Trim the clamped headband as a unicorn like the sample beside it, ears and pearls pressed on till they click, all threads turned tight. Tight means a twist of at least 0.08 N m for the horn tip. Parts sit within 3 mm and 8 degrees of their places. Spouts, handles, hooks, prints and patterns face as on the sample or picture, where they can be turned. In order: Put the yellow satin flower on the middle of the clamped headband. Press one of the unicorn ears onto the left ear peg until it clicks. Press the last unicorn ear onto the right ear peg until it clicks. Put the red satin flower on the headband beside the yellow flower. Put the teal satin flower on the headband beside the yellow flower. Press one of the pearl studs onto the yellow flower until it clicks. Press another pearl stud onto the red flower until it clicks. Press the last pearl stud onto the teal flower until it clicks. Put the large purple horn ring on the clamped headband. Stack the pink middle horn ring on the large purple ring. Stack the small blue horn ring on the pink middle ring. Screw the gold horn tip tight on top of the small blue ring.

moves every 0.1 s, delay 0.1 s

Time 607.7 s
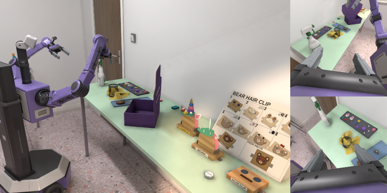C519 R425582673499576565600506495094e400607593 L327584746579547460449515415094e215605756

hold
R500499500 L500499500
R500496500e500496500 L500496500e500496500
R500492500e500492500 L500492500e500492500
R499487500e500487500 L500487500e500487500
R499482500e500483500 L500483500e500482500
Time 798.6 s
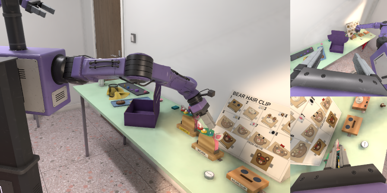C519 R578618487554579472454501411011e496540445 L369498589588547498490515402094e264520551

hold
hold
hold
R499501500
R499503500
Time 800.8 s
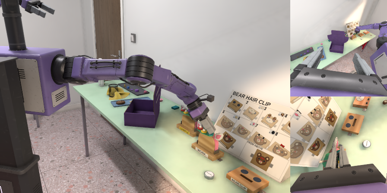C519 R578622486555579472454501411011e497542446 L369498589588547498490515402094e264520551

R500500500500500501510
R500500500500500501506
hold
hold
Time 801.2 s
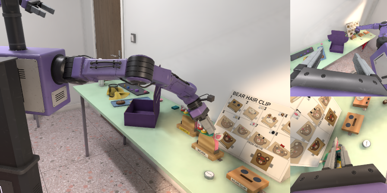C519 R578622487555579472454501411017e497542446 L369498590588547498490515402094e264520551

hold
hold
R495494502
R490486504e496492495
R484475507500499500500e493487491
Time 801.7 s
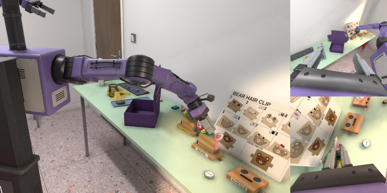C519 R577622487555579472454501411017e497542446 L369498590588547498490515402094e264520551

R481465508500497500506e489483487
R479454506500494500500
R479446504500490500506
R479440501500488500500
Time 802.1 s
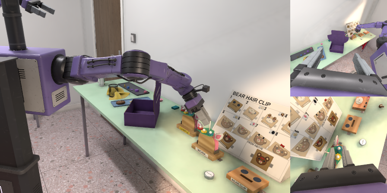C519 R571610489556579474457501410028e494537442 L369498590588547498490515402094e264520551

R480437500500487500504e472479473
R480437500500487500500e471478476
R480437500500487500504
R479437501500487500500
